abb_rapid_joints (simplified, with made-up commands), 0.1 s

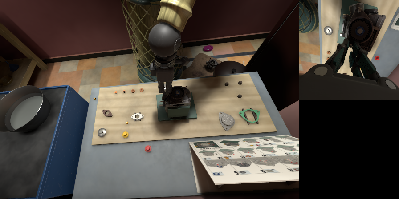R joints 124 0 -48 110 61 -44 55, 577 -595 177, 0 0 -100, 65 -76 0, 13. Torso joints 743. Camera 785 -843 670, -39 29 -87, 74 67 -10
MoveAbsJ [124.2,0.5,-47.7,110.3,61.3,-43.7,54.7], v10, fine, tool0;
g_MoveTo 13.0;
Set_torso [743.3];

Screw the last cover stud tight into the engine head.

MoveAbsJ [127.3,3.9,-44.2,109.5,54.9,-39.8,31.8], v150, fine, tool0;
